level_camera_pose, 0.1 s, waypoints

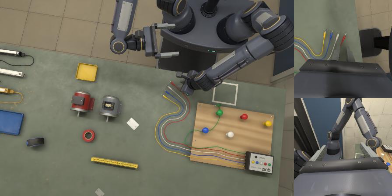R 102 905 371, 99 7 10, 10 -5 -99, 110. L 165 1165 241, -31 94 13, 42 2 91, 18. Base. Camera 2056, -1 99 15, 100 1 0
R525726343599507510510495401110 L541791310469594513542502591018 B500500500

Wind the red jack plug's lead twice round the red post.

L532796315475595518558500582018
